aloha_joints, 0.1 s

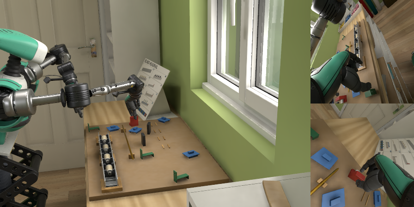R joints 112 8 -99 52 130 -63 -73, 643 70 72, 16 3 -99, -23 97 0, 14, tips 15 26 125, 16 67 126, 6 43 74, -10 40 66, -21 39 59. L joints 131 48 -97 138 89 -51 18, 377 -5 139, 14 3 -99, -27 96 -1, 43, tips 15 -7 124, 14 -86 125, 6 -44 74, -10 -40 66, -22 -39 59. Torso joints 118. Base. Camera 435 -1712 686, 17 94 -30, 98 -19 -4
[2.286, 0.841, -1.699, 2.405, 1.559, -0.898, 0.312, 0.44, 0.015, -0.007, 0.124, 0.014, -0.086, 0.125, 0.006, -0.044, 0.074, -0.010, -0.040, 0.066, -0.022, -0.039, 0.059, 1.955, 0.146, -1.731, 0.899, 2.267, -1.095, -1.274, 0.15, 0.015, 0.026, 0.125, 0.016, 0.067, 0.126, 0.006, 0.043, 0.074, -0.010, 0.040, 0.066, -0.021, 0.039, 0.059, 0.118, 0.000, 0.000, 0.000]

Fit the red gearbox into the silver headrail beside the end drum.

[2.286, 0.841, -1.700, 2.405, 1.559, -0.898, 0.311, 0.44, 0.014, -0.007, 0.124, 0.014, -0.086, 0.125, 0.006, -0.044, 0.074, -0.010, -0.041, 0.066, -0.021, -0.039, 0.059, 1.944, 0.144, -1.731, 0.895, 2.262, -1.089, -1.279, 0.15, 0.015, 0.026, 0.125, 0.016, 0.067, 0.126, 0.006, 0.043, 0.074, -0.010, 0.040, 0.066, -0.021, 0.039, 0.059, 0.118, 0.000, 0.000, 0.000]
